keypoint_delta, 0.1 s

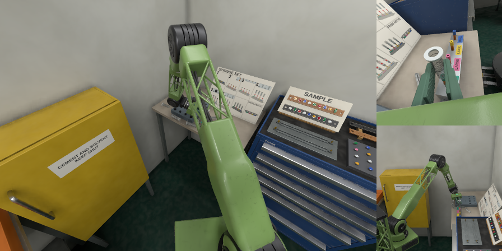R 132 644 768, 90 34 -28, -29 0 -96, 18. Base. Head -5 44. Camera 741, 0 69 72, 100 0 0

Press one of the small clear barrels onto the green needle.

R500501500503500510497500490 B500500500
